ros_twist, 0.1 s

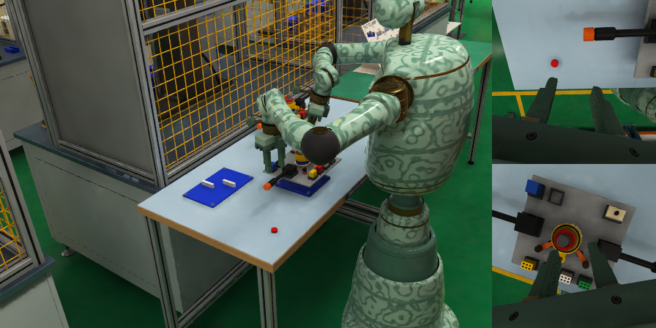R 350 53 201, 30 9 -95, 28 -96 0, 36. L 369 330 211, 0 0 -100, -48 -88 0, 43. Base. Camera -151 1610 990, 38 -79 -49, -91 -40 -7

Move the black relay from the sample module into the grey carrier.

right_twist: {linear: {x: 0.052, y: -0.275, z: -0.045}, angular: {x: 0.01, y: -0.07, z: 0.05}}
right_gripper: {position: 0.036}
left_twist: {linear: {x: 0.000, y: 0.000, z: 0.000}, angular: {x: 0.00, y: 0.00, z: 0.00}}
left_gripper: {position: 0.043}
cmd_vel: {linear: {x: 0.000, y: 0.000}, angular: {z: 0.00}}
